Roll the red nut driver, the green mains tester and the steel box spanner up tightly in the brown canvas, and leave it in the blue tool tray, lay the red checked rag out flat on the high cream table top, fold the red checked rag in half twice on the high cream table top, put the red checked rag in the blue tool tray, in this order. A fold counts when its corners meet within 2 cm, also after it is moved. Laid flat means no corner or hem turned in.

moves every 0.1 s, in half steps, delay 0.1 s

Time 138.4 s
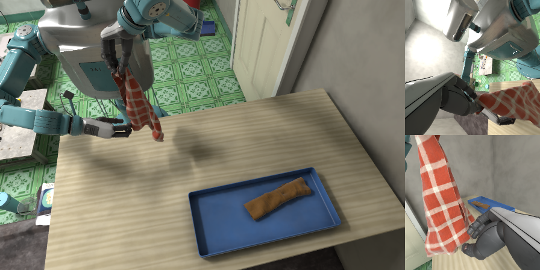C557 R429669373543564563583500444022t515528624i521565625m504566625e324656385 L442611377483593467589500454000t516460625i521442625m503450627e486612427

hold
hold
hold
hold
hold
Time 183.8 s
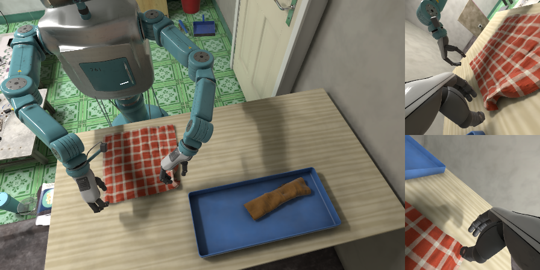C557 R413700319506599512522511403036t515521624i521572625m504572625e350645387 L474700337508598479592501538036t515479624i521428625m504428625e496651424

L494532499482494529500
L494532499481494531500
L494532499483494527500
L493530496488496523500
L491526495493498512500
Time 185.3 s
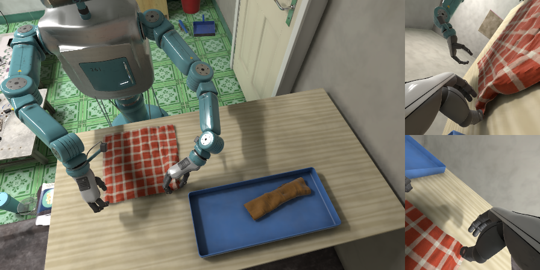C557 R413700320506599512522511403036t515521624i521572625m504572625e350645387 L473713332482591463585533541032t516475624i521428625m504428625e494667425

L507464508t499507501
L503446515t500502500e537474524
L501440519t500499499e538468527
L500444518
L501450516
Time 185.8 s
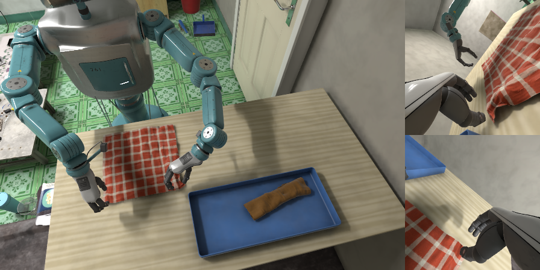C557 R413700320506599512522511403036t515521624i521572625m504572625e350645387 L475704334483591463585533541037t515480625i521428625m504428625e499662429

L502470510
L500488504
hold
hold
hold
R500504504497500501500t500496500i500505500m500505500 L497504501504488500500t500504500i500495500m500496500
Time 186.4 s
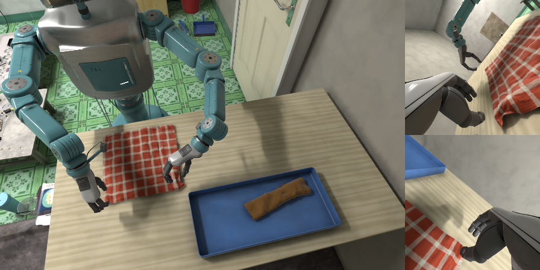C557 R413700320506599512522511403036t515521624i521572625m504572625e350645387 L475697336482591463585533541036t515479624i521428625m504428625e503659431

R500508509 L492510503511474501500
R498508512496500503500 L490510506512468502500
R496508512496500503500i500501500 L489510508512466502500
R498510512495500502500 L489510508513466500500
R498510512 L487512507515466501500e511468510
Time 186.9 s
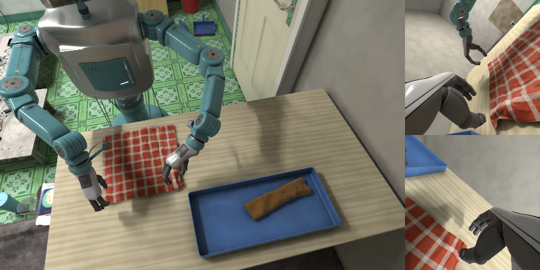C557 R412702322505599510521509403045t515517624i521577625m504577625e347644386 L473699337489594468574530560044t515483624i521423625m504424626e506657435

R497508514496500503500 L490510506514466503500e507462504
R498508512496500503500 L490510506512466502500e503464499
R498508512496500503500 L490510506513466500500
R498510512497500501500 L488510505515466501500
R498510512495500502500 L488510505514466503500
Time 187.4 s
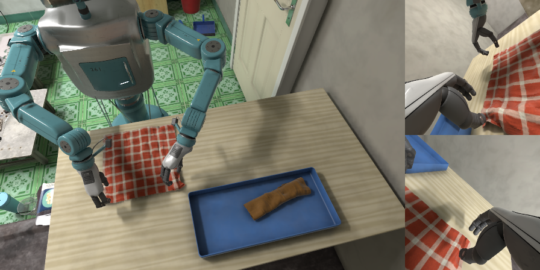C557 R412704325503600506521505402045t515517624i521577625m504577625e344643386 L471702339496597477553521582044t515483624i521423625m504424626e508648436

R500510513 L490512506514464503500
R500508513496498503500 L493510505512464502500
R498510512496498503500 L491510504513464500500
R499510511496500503500 L489510503515466501500e482484479
R499510511497500501500 L492510503512466502500
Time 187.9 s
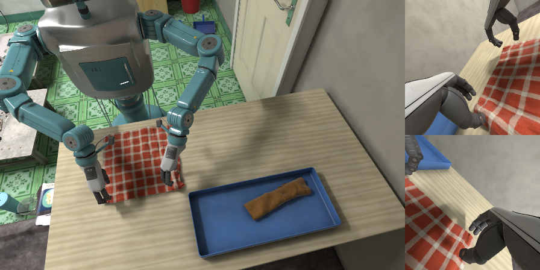C557 R411706328501600502522502402045t515517624i521577625m504577625e342643385 L468705341500599489524511596044t515483624i521423625m504424626e505643433

R499512511497500501500 L494512503511468501500
R498514508497500501500 L495516504511472501500
R499522506497500501500 L495524504508482502500
R499528506 L498532504
R500532504 L499536502
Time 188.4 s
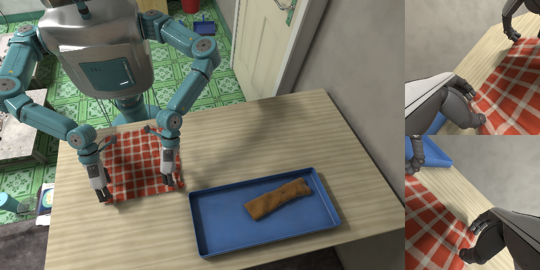C557 R411710330501600499522499402045t515517624i521577625m504577625e341644385 L466709343500600499499501600044t515483624i521423625m504424626e501642429

R502528501 L502532501
R500518500 L508520502
L516508504
L522502505
R500506500 L522502505m500499500
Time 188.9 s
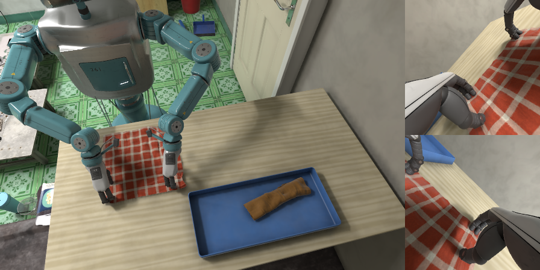C557 R411715331501600499522499402045t515517624i521577625m504577625e341647385 L468715343500600499499501600044t515483624i521423625m504424625e502646429

Rm500500501 L520502504e507494508
R500502500t500499501 L519498503
R500484500 L516482504t499501500
R498462504 L508462506
R495440518 L500442518
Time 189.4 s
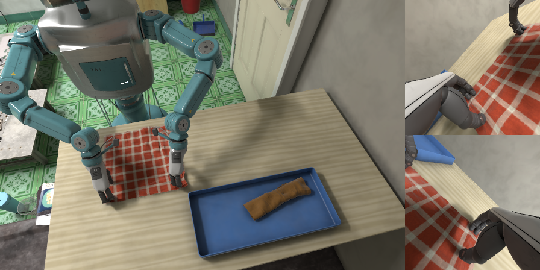C557 R411713331501600499522499402046t515516625i521577625m504577626e340645385 L473713345500600499499501600045t515483624i521423625m504423625e505643432

R491434534 L492436532
R490440540t500501499 L490442540
R492454537 L492454537
R495474522 L495474522
L498490508
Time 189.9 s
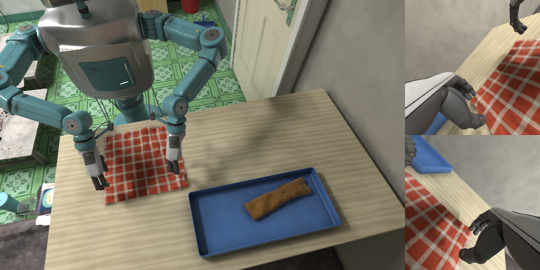C557 R409700338501600499522499402045t515517624i521577625m504577626e335636385 L472700352500600499499501600046t515484624i521423625m504423625e509638438

hold
hold
hold
B497501500
R500500500 B488505501
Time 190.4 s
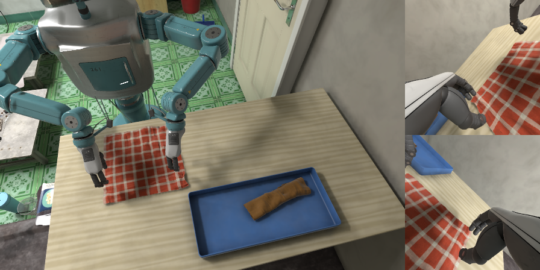C557 R409699339501600499522499402045t515517624i521577625m504577626e334635385 L471698353500600499499501600046t515484624i521423625m504423625e509638439

B475511502
B463517504
B453521504
B447523505
B445523505
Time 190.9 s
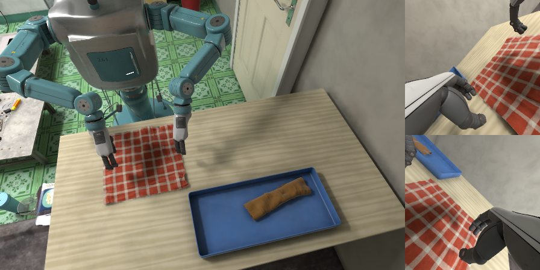C557 R415699359501600500523499403045t515517624i521577625m504577626e339635401 L477699373500600499498501600046t515484624i521423625m504423625e513638456

B447523505
B451521504
B459518504
B469513503
B482508501
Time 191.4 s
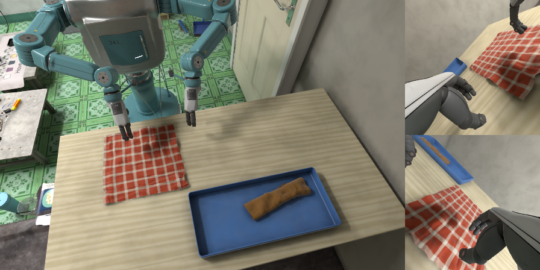C557 R424698388501600499525499403045t515517624i521577625m504577626e347635429 L486698403500600499496501600046t515484624i521423625m504423625e521638488

hold
hold
hold
hold
hold
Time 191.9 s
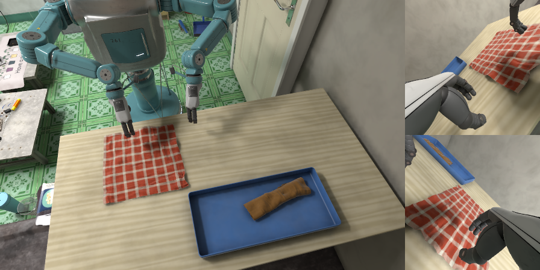C557 R424699390501600499525499403045t515517624i521577625m504577626e348635434 L486699406500600499496501600046t515484624i521423625m504423625e522638493

hold
hold
R502500501501500498500
R504502505503502495500
R508504511508506489500
R513508518514510482500e496498500
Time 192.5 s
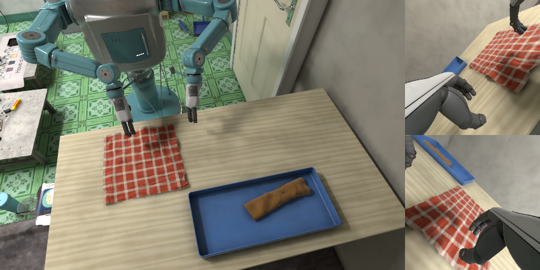C557 R425699391503600501524500403045t515517624i521577625m504577626e348636434 L486698406500600499496501600046t515484624i521423625m504423625e522638493

R518508525520514474500e491496500
R524506533527518469500e489498499
R527506539533524463500e485502499
R531502544540530458500e485502499
R536496548547536453500e480504499
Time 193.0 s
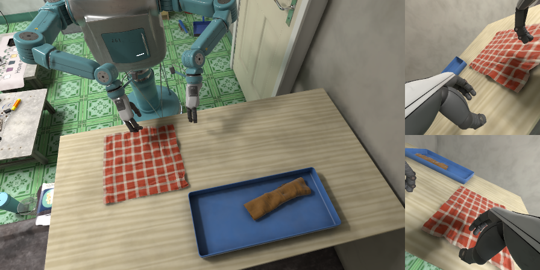C557 R432700400531593520510518402045t515517624i521577625m504577626e346636434 L486698406500600499496501600046t515484624i521423625m504423625e522638493

R538488549556542450500e480502499
R536480548562548447500e476504499
R535470545569554446500e473504499
R531464541580558447500e473506499
R527456530589562447500e470506500
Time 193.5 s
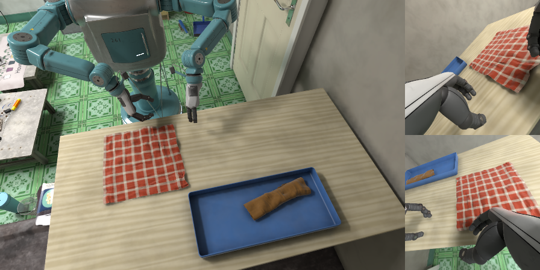C557 R444693413579549536492567426045t515517624i521577625m504577626e340636434 L486698406500600499496501600046t515484624i521423625m504423625e522638493

R520450517595568448500e468506501
R511446508601570449500e468508501
R504448497607570450500e467506503
R493454483614572451500
R483460473618572451500
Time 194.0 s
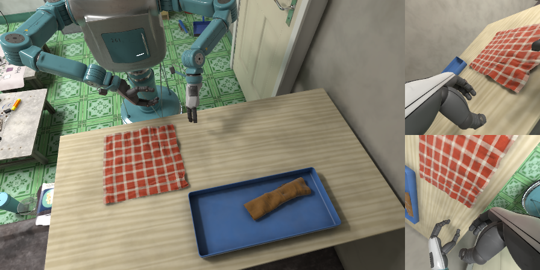C557 R448678414599489492512599509045t515517624i521577625m504577626e332637434 L486698406500600499496501600046t515484624i521423625m504423625e522638493

R473468465622570453500
R464480461623568451500
R457492457623568451500e465508506
R450502458621568450500e467504507
R444510461616566450500e469504508
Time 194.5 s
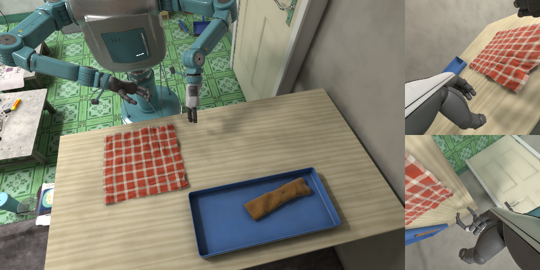C557 R438673401565502424572531562045t515517624i521577625m504577626e324639435 L486699406500600499496501600046t515484624i521423625m504423625e522638493

R439522466610564449500e469506508
R437530469604564448500e469506508
R436534475598564450500e473506508
R435536482590564453500e477504509
R435538486581562457500e475504509
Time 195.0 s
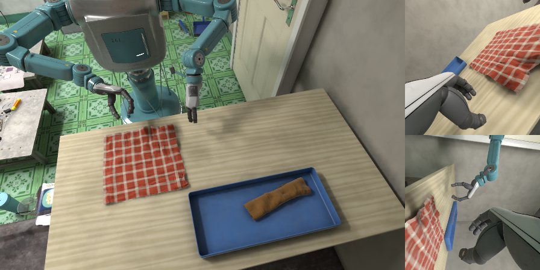C557 R420682393531558425589454501045t515517624i521577625m504577626e316640438 L486699406500600499496501600046t515484624i521423625m504423625e522638493

R438540493571558458500e477506509
R441538496563556461500e480504508
R445536501554554465500e483502507
R449532503546550472500e486502506
R454528505540544476500e486500506
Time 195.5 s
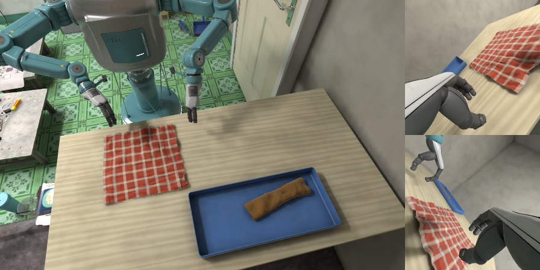C557 R404692393526585454552448432045t515517624i521577625m504577626e310642440 L486698406500600499496501600046t515484624i521423625m504423625e522638493

R461524506533536481500e488500505
R468520506524530485500e491500504
R477514506517524489500e496500503
R484510505513516493500
R490506502506508497500
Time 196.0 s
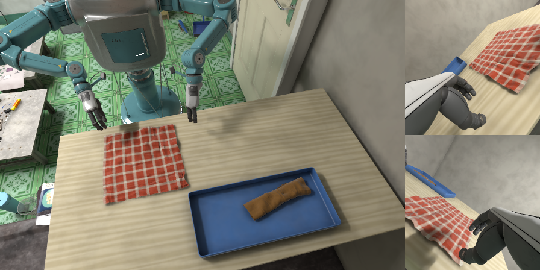C557 R396698395528590468522461411045t515517624i521577625m504577626e307642441 L486698406500600499496501600046t515484624i521423625m504423625e522638493

hold
hold
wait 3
R501500498
hold
hold
